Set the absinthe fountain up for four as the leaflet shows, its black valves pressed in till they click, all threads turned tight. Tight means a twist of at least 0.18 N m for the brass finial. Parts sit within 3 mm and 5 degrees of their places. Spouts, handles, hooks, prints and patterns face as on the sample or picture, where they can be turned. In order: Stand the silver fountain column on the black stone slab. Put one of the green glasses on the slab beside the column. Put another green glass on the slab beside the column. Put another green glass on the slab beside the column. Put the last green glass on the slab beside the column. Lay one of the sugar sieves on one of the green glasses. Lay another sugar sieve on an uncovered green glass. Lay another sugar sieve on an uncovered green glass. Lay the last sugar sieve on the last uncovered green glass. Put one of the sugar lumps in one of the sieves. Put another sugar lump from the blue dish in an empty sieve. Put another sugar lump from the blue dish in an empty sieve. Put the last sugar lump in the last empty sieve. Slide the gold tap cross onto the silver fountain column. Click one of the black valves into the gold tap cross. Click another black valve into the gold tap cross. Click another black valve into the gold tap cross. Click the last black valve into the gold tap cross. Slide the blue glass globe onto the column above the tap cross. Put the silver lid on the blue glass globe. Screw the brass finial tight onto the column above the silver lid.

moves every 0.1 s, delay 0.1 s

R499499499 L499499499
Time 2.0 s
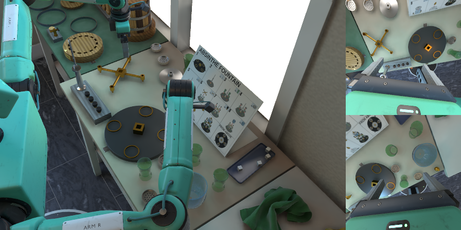C549 R502736425499600500521500402110e493691333 L449715518500600499520499402110e358665535

B500504504
B500515515
B499530528
B498542540
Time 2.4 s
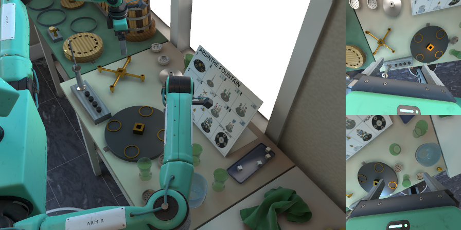C549 R500736432499600501524501403110e494691339 L445715524500600500523500403110e354665537

B497551548
L497500502 B496555552
B496554551
B497549547
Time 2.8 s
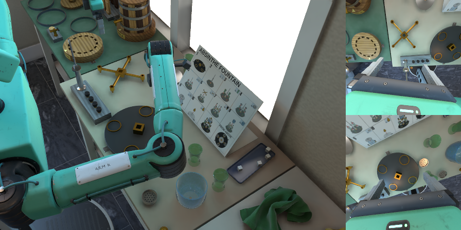C549 R483736475499600499538500408110e492691377 L415716558500600499537499407110e326666555

B498540539
B498527527
B499512513
hold
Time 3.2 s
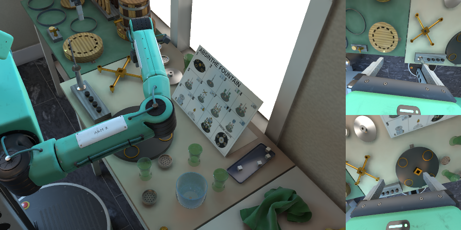C549 R468736502499600499547500412110e486691409 L391716577500600499547499412110e301665566

hold
hold
hold
hold
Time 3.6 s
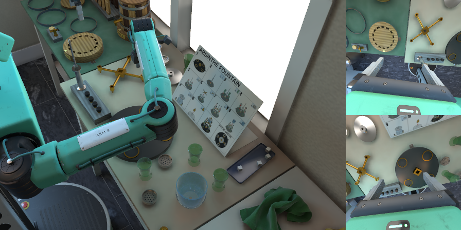C549 R469736500499600500547500412110e486691410 L393715575500600500547500412110e300665566

hold
hold
hold
hold
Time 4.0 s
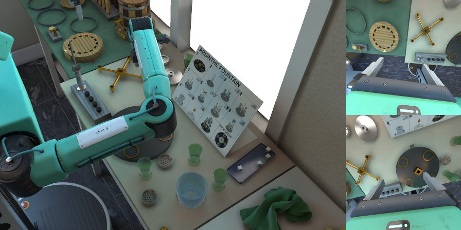C549 R468736501499600500548500412110e486691410 L392715576500600499547499412110e300665566

R504501491
R510503482
R518505471
R523507462
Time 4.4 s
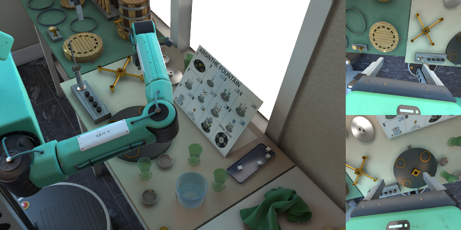C549 R472737496499600500548500412110e488692406 L392716576500600499547499412110e300665566

R526508457
R527509457
R527509457
R527508456
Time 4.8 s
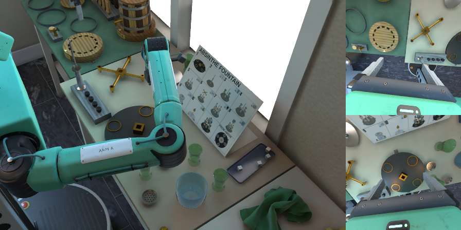C549 R484741478499600500548500412110e493695388 L392715576500600499547499412110e300665566

R527509456
R527509456
R527510456
R527510457e497506462
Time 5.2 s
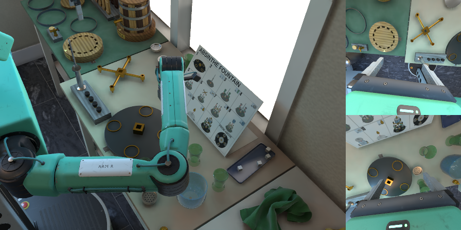C549 R496746459499600500548500412110e495699369 L392715576500600499547499412110e300665566

R525511459e495504463
R522513463
R515515475
R508513487
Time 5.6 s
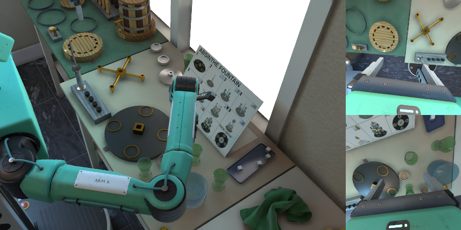C549 R507751443499600500547500412110e493702353 L392715576500600499547499412110e300666566

R503508495
hold
hold
hold
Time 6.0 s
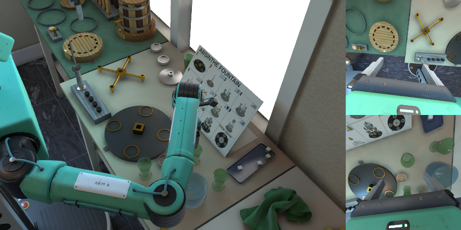C549 R509755441499600500548500412110e492704350 L392715576500600499547499412110e300666566

hold
hold
R499499498
hold
hold
R499499499
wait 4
L498499499500499500500
L496498499
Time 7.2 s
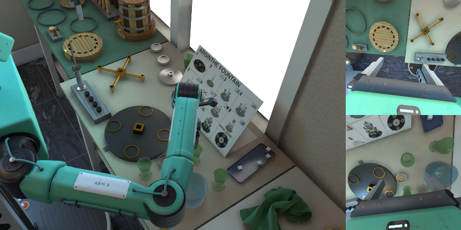C549 R508754441499600500547500412110e492703350 L392715576500600499547499412110e300666566

L495498499499499499500e497500500
L494499500499498499500e495500499
L493499500499497499500e495502499
L492499500499497499500e494504499
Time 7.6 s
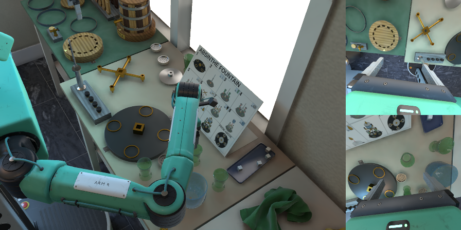C549 R508754441499600500547500412110e492703350 L391715576501600498548498412110e298666566

L492498500499497498500e493504499
L491498499498497498500e492505499
L491499499497497498500e492506499
L491500499497497498500e492507499
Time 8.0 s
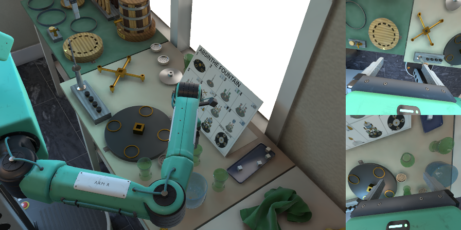C549 R508754441499600500547500412110e492703350 L387715576504600496553495415110e293670565

L491500498498496498500e491509499
L491500497497496498500e491510499
L491500496496496498500e491511499
L491501496496497498500e492512500
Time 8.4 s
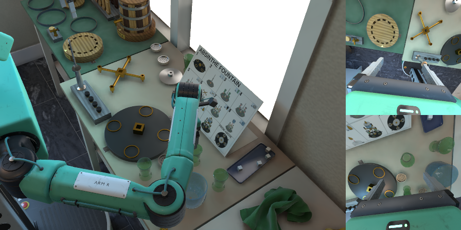C549 R508755441499600500547500412110e492703350 L384716576507599493556490418110e289674565

L492502495496497498500e492514501
L493502494496497497500e493516501
L495502493496498497500e495517502
L496502492496498497500e497519503
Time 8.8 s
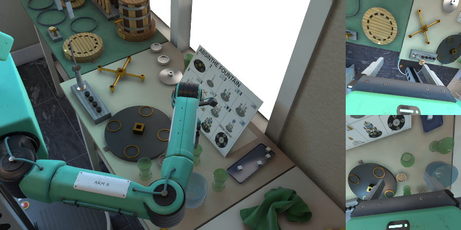C549 R508754441499600500547500412110e492703350 L381717574512598486560481422110e285681564

L498503491495498498500e498519504
L499503490495499498500e501520505
L501502489495500498500e502522506
L502501488495500498500e505522507
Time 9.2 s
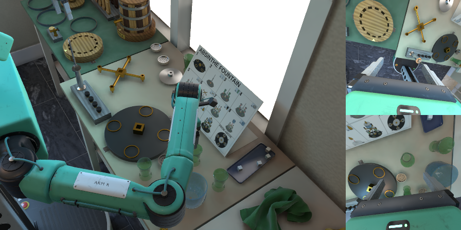C549 R508754441499600500547500412110e492703350 L381718571516596479561474425110e283688565

L504501487496501498500e505521507
L505500487496501498500e508521508
L506499486496502498500e511520509
L508498485496503498500e513517509
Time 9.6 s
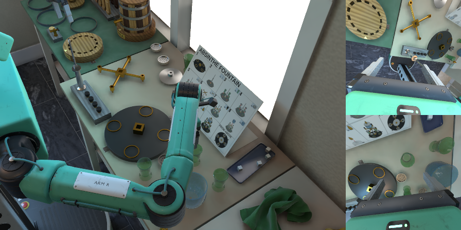C549 R508754441499600500547500412110e492703350 L383719566519594473559467427110e284697567

L509497484497503499500e514513509
L509496483498503499500e516512510
L509494483498504499500e517511509
L508493483499504500500e518509509
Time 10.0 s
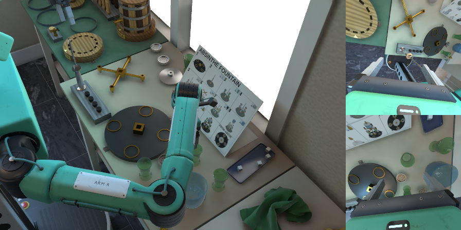C549 R508754441499600500547500412110e492703350 L387718559520593468555462425110e290702571

L508493483500504500500e520507508
L508492483500504500500
L508491483500504501500
L508490483501504501500
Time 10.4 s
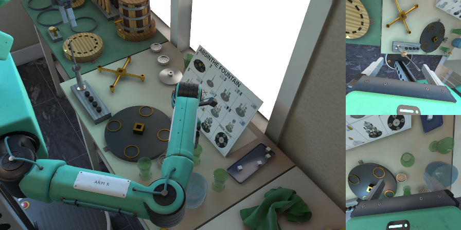C549 R508754441499600500547500412110e492703350 L391715552518592466550462423110e297706574

L506490484502504501500
L505490484503504502500
L504489485504503502500
L503489486504503502500
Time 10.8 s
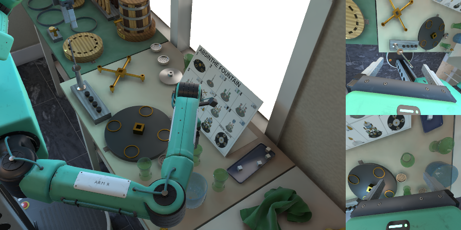C549 R508754441499600500547500412110e492703350 L394711546513594468546465419110e309710579

L502489487504503502500
L502489487505502502500
L501490488505502502500
L500490489505502502500
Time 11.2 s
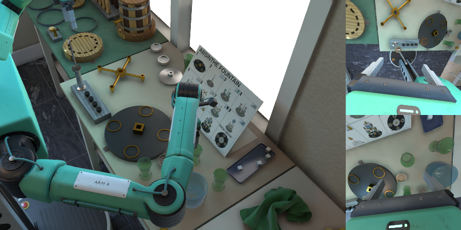C549 R508754441499600500547500412110e492703350 L396706540509596474544472415110e322711581

Re500501501 L498489491505501502500e467432491
L497490492505501502500e459423487
L495489493505499501500e466433486
L494487494506498501500e474443487
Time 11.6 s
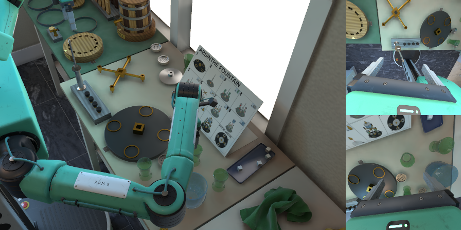C549 R508755441499600500547500412110e492703350 L396703537505598481542481411110e321699581

L493487494507498502500e482454489
L492488494507498502500e491464490
L494489495506498502500e495476494
L496491496504499501500e501485496
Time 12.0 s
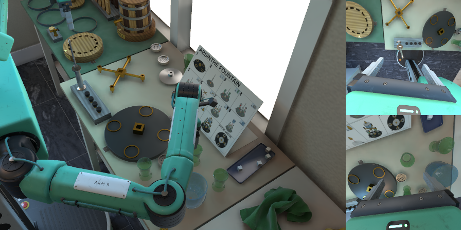C549 R508755441499600500547500412110e492703350 L394699535503599490544490411110e315682577

L497494497504499501500e502489497
L497495497504499501500e501489497
L497495497503499501500e501490497
L497495497502499501500e501492498
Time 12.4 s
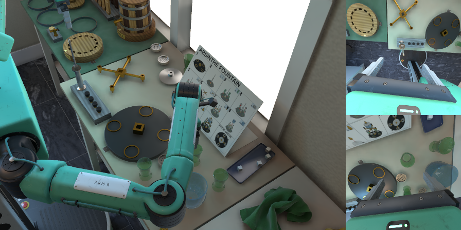C549 R508755441499600500547500412110e492703350 L393696534501600496546496411110e315677575

L497496498502499500500e501494498
L498497499502500500500e500494498
L498498499
L498498498501500500500
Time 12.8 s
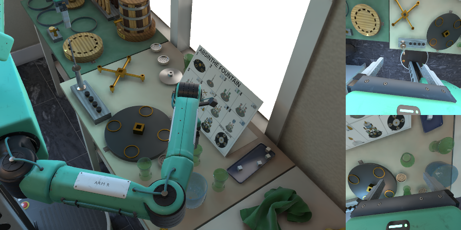C549 R508754441499600500547500412110e492703350 L392695533500600499547499412110e315674574

hold
hold
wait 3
L499498498
hold
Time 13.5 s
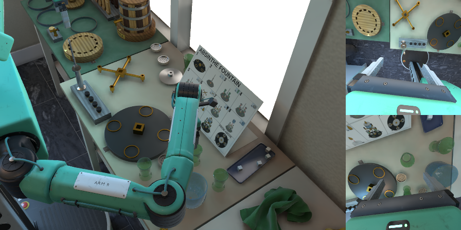C549 R508754441499600500547500412110e492703350 L392694533500600500547500412110e315673574

L499499499
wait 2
L499508499500500500460
L499518498500500500460
L499528498500500500460
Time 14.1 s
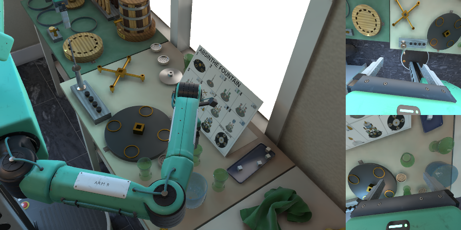C549 R508754441499600500547500412110e492703350 L392696533500600500547500412106e314674574

L499533498500500500460
L499529499500500500474
L499520499
L499510498
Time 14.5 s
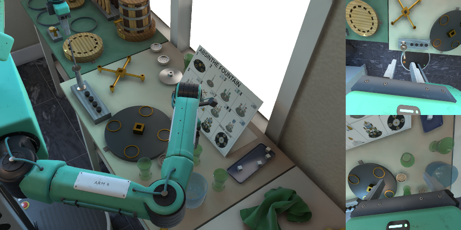C549 R508754441499600500547500412110e492703350 L392709533500600500546500411040e313680576

hold
hold
hold
L501505499501501500500
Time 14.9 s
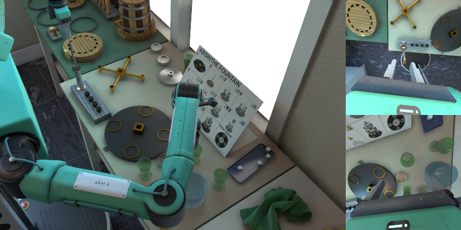C549 R508754441499600500547500412110e492703350 L392711532500600500546500411040e312681576

L503512498
L502517497501500500500
L500520498501500500500e501502500
L499520499
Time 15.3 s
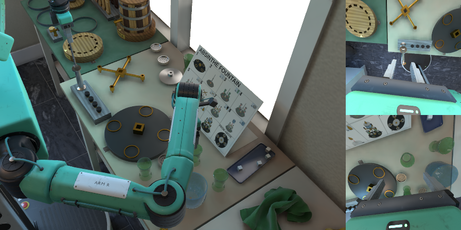C549 R508754441499600500547500412110e492703350 L393716532500600501546501411040e313682577

L499518499
L499515499
L500510499
L499505499
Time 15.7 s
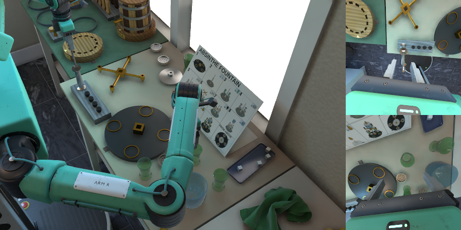C549 R508754441499600500547500412110e492703350 L393725532500600501545501411040e312685577

hold
hold
hold
R499499499501500500470 L500499499500500500460
hold
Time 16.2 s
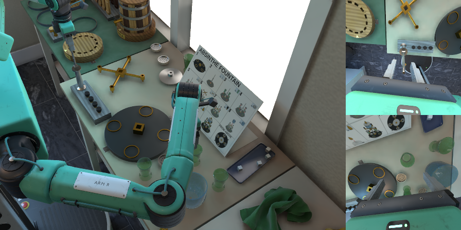C549 R508754441499600500547500412110e492703350 L393726532500600501545501411040e312685577

R499499499500500500500
hold
L499499499
hold
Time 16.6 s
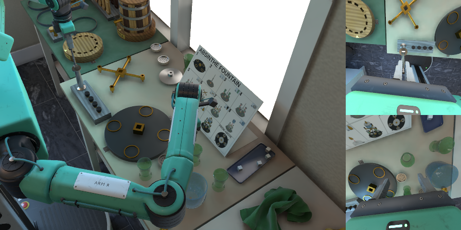C549 R508754441499600500547500412080e492703349 L393726532500600501545501411007e312685577

R502502499501500499500 L499494499
R506505498502500497500 L499486499
R511510497502500495500 L500477499500499500500
R516515497503500493500 L501470498500498500500
R518518497505500491500 L511472494501495500500
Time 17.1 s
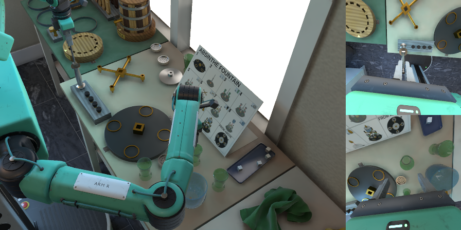C549 R511757441503600502547500412080e492704348 L393721532499600501546501411007e313684577

R518519497505500491500 L528479487501491499500e531468496
R515518497504500493500 L542486481500489499500e543463493
R509514498503500496500 L547491479500488500500e550465491
R503508499501500498500 L547495478501487500500e553469489
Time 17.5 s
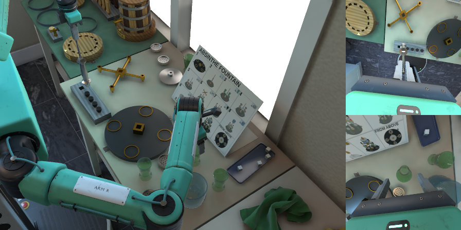C549 R519765440515599508547500412080e491708344 L404712527500600501556501417007e325672575

L547496477501487500500e553472486
R498499499 L545496475500488500500e552475483
L543496472500488500500e550478480
L541496468500487499500e549479476
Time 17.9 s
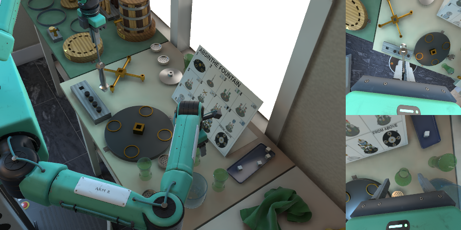C549 R520768440517598509547500412080e491709344 L425711518499600501571501429007e347659570

L539496464500487499500e548481474
L536495461500488500500e547483471
L532495458501488500500e544484468
L529495456501488500500e541486466
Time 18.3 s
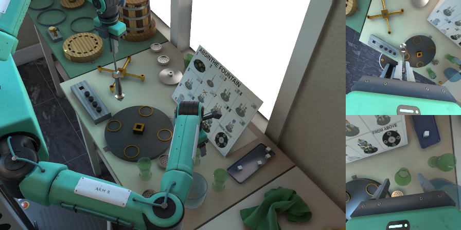C549 R520768440517598509547500412080e491709344 L443710503499600501583501444007e368650559

L527495455500488499500e539487465
L525497456500488499500e536490465
L523499459500490500500e534493465
L518504467500494500500e527498472
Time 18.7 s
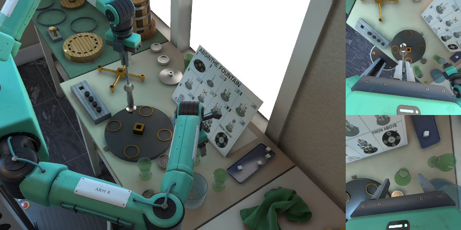C549 R520768440517598509547500412080e491709344 L456709483500600502592501461007e385644544

L511509480e518503484
L504509492e511505494
L499504499e505503499
hold
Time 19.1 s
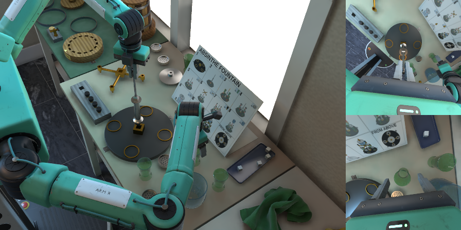C549 R520768439517598509547500412080e491709344 L462713473500600502594501466007e393644536

hold
hold
hold
hold
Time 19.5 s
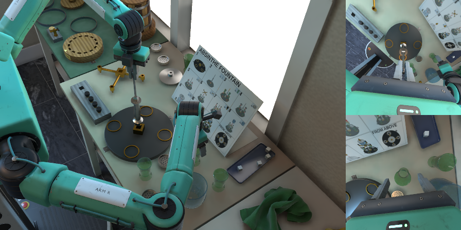C549 R520768440517598509547500412080e491709344 L462714473500600502594501465007e393644536

R498499502 L498498502
hold
hold
L498498501
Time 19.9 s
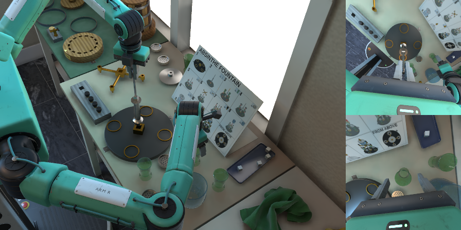C549 R520768440517598509547500412080e491709344 L462714474500600502594501465007e393644536

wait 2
R498503501 L498504500500501500500
R497508502 L498510500500502500500
R497513501 L498512501
R498515501 L499510501
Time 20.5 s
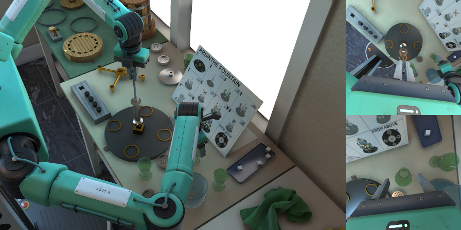C549 R519769440517598509547500412080e491710344 L462715473500600502593501464007e394645536

R499514500 L499509500
R499511500 L498510500
R499509500 L498510500
R498507501 L498508501
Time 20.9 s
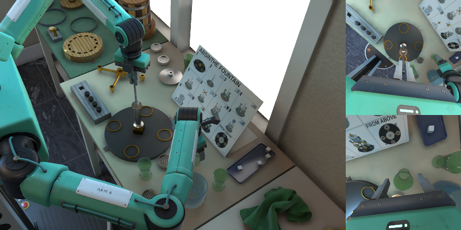C549 R519776440516598509547500412080e491713345 L462721474500600502593501464007e395647537

R498504501 L498504501
R499500500
hold
hold
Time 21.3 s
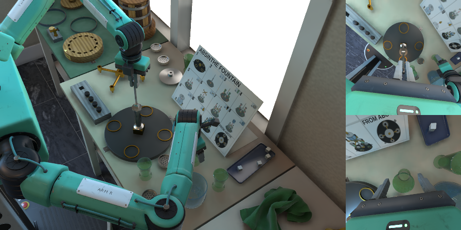C549 R519779440517598509547500412080e491714345 L462724474500600502593501464007e396648538

R499499501500500499470 L499500500500500500533
hold
hold
hold
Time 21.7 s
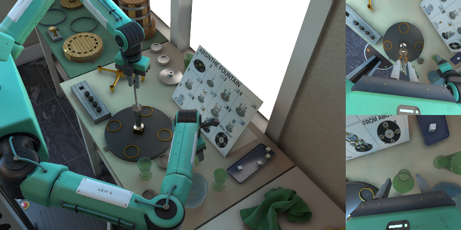C549 R519779440517598509547500412070e491714345 L462724474500600502593501464018e396649537

hold
hold
R498497500500500500496 L498497501e500498498
R498492500 L498490501
